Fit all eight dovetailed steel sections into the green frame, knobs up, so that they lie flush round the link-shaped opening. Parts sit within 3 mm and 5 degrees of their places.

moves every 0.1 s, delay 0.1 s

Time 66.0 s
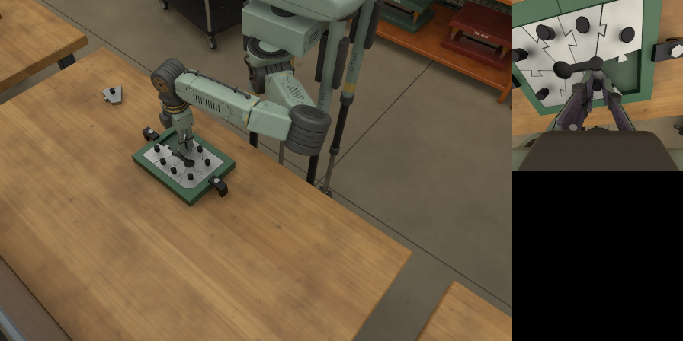C554 R448729445500600499439501579014e530674407

R500500500500500500511
hold
R500499500
R500497500
R500489500
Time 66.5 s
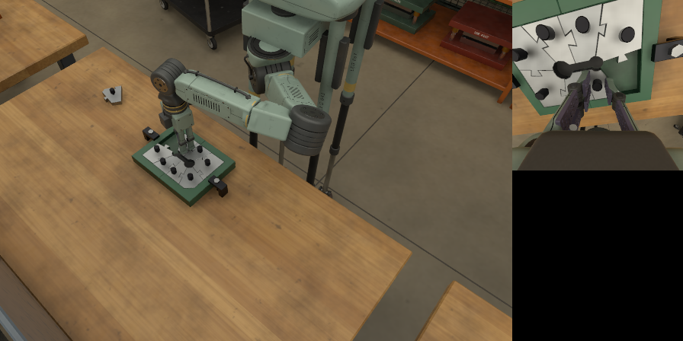C554 R448729445500600499439501579026e530674407

R500481501
R496477504500502500500
R490478509500505500521
R481483517500510500500
R472489527500515500500e457487500
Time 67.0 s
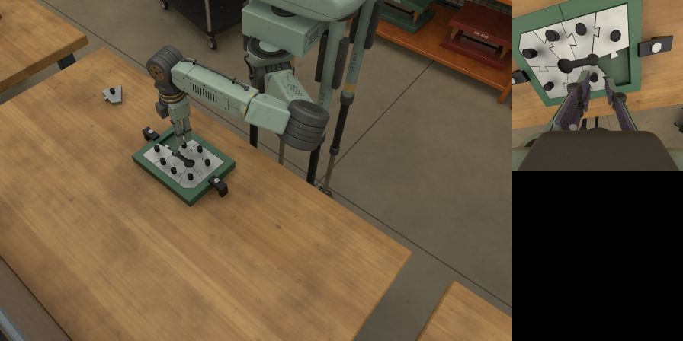C554 R446720446500600499442501581027e527670408

R463496534500519500500e445489501
R457499539500522500500e436493504
R454500542501524500500e432498508
R456500541501523500500e430513509
R456500542500524501500e430516514
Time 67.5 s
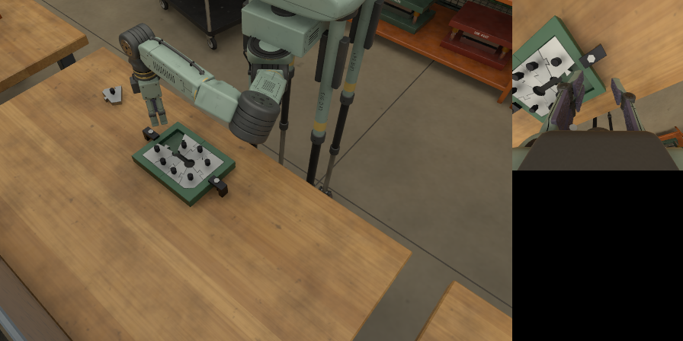C554 R426717465500600499474501597047e496666410

R455501541500523501500
R455500541501523500500
R455500542501524500500
R455501541500524501500e451504534
R455501541500523501500e455502538
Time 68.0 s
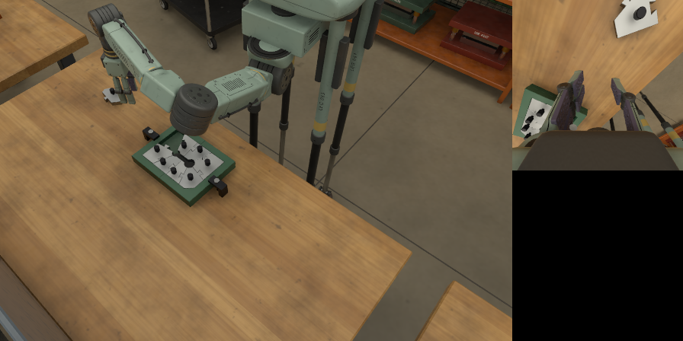C554 R402717487501600500518500598047e462672422

R460500537501520501500e462504536
R467500530501517501500e471505530
R476503521500513501500
R485505512500508501500
R493508505
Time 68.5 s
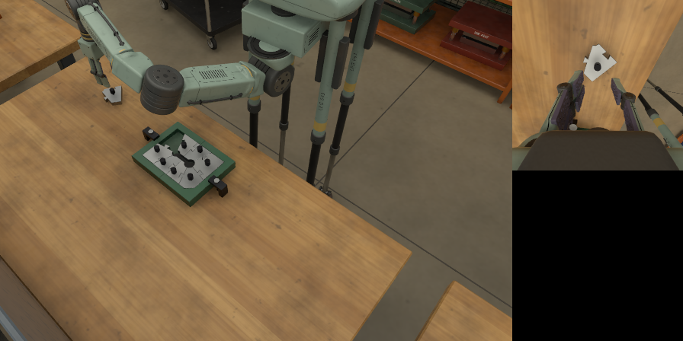C554 R383717505501600500551500586047e442673440

R498511500
R500511499
R500508499
R500505500
R500503500
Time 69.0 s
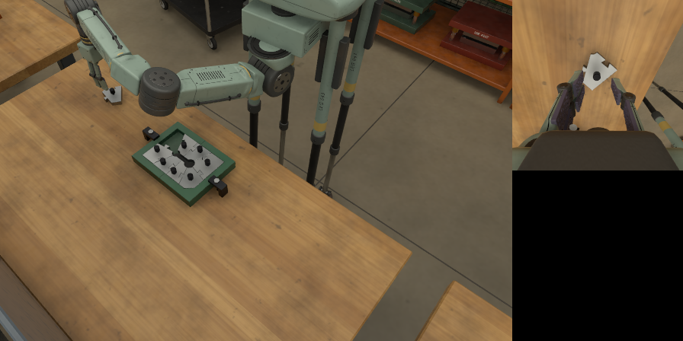C554 R381722507501600500554500584047e441676441

hold
hold
hold
R500508499
R501516498
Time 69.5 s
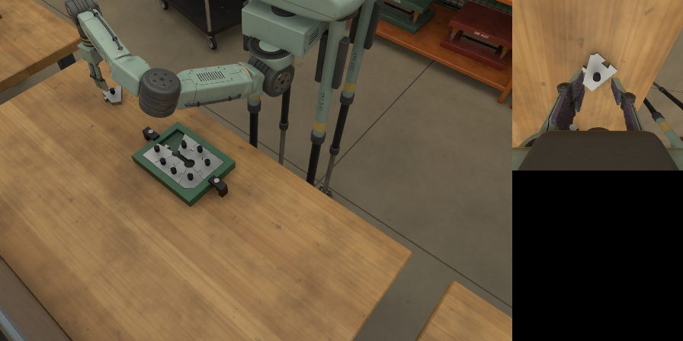C554 R381723507500600500553500585047e441677441

R501521498e501507495
R500519500500500500460
R500514501500500500460
R500509500500500501460
R500505499500500501460
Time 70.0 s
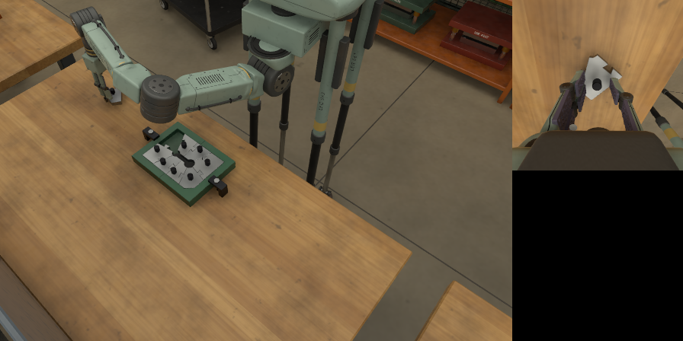C554 R381732506500600500553500585038e440681439

hold
hold
hold
hold
R500488500
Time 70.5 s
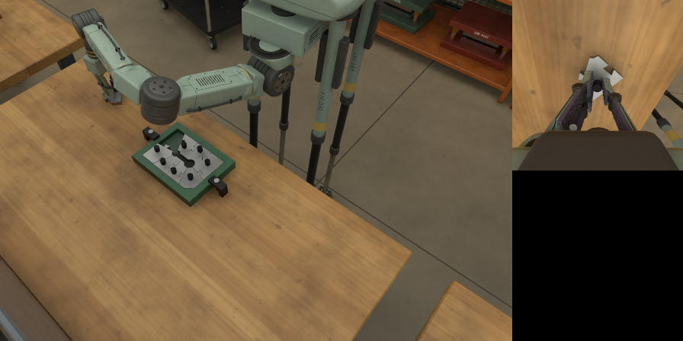C554 R381733506500600500553500584015e441681439

R501476500
R504466498500496500500e505482502
R508463493500491500500e510479498
R516471484500482500500e517482488
R524480476500472500500e526484478
